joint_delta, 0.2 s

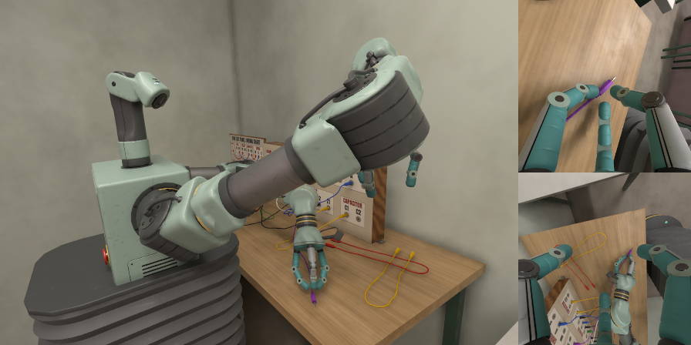R joints 138 51 -111 95 164 -132 -49, 448 -337 1150, 5 -5 -100, -74 67 -6, 96, tips 0 -56 147, 48 28 146, -48 28 146. L joints 83 3 -97 87 -85 63 -66, 381 -192 853, -35 -53 -78, -42 -65 63, 19, tips 0 17 147, 15 -9 147, -15 -9 146. Torso joints 301. Base. Camera -65 -705 1330, 49 84 -24, 85 -52 -6

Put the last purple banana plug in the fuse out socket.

R500499500500500500500501t500499500i500500500m500501500 L482494491490491487497500t500499500i500500500m499500501
